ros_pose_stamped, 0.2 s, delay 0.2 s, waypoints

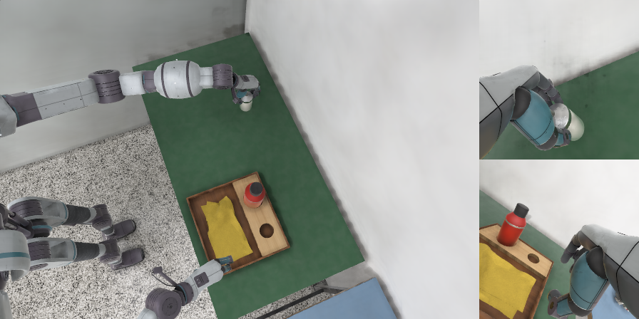R 557 -402 211, 34 2 -94, 93 9 34, 38, tips 23 18 143, 23 98 145, 9 55 92. L 937 239 139, 0 0 -100, -98 -21 0, 49, tips 21 -23 153, 30 -91 155, 5 -92 154. Base. Camera 577 -435 1387, 16 31 -94, 92 -38 4
right_pose: {position: {x: 0.5568, y: -0.4019, z: 0.2114}, orientation: {x: 0.662, y: 0.729, z: 0.127, w: 0.121}}
right_gripper: {position: 0.0380}
right_thumb: {thumb_x: 0.0225, thumb_y: 0.0179, thumb_z: 0.1434}
right_index: {index_x: 0.0227, index_y: 0.0979, index_z: 0.1445}
right_middle: {middle_x: 0.0085, middle_y: 0.0548, middle_z: 0.0924}
left_pose: {position: {x: 0.9372, y: 0.2389, z: 0.1389}, orientation: {x: 0.777, y: -0.629, z: 0.002, w: 0.001}}
left_gripper: {position: 0.0489}
left_thumb: {thumb_x: 0.0213, thumb_y: -0.0226, thumb_z: 0.1532}
left_index: {index_x: 0.0302, index_y: -0.0914, index_z: 0.1546}
left_middle: {middle_x: 0.0055, middle_y: -0.0924, middle_z: 0.1545}
base: {forward: 0.0000, left: 0.0000, turn_left: 0.000}

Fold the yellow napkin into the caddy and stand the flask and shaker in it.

right_pose: {position: {x: 0.5566, y: -0.4028, z: 0.2108}, orientation: {x: 0.663, y: 0.729, z: 0.120, w: 0.118}}
right_gripper: {position: 0.0373}
right_thumb: {thumb_x: 0.0218, thumb_y: 0.0180, thumb_z: 0.1431}
right_middle: {middle_x: 0.0085, middle_y: 0.0547, middle_z: 0.0919}
left_pose: {position: {x: 0.8194, y: 0.1359, z: 0.1389}, orientation: {x: 0.727, y: -0.686, z: -0.002, w: 0.012}}
left_gripper: {position: 0.0341}
left_thumb: {thumb_x: 0.0233, thumb_y: -0.0530, thumb_z: 0.1460}
left_index: {index_x: 0.0294, index_y: -0.0708, index_z: 0.1497}
left_middle: {middle_x: 0.0057, middle_y: -0.0808, middle_z: 0.1515}
base: {forward: -0.0002, left: -0.0004, turn_left: 0.000}
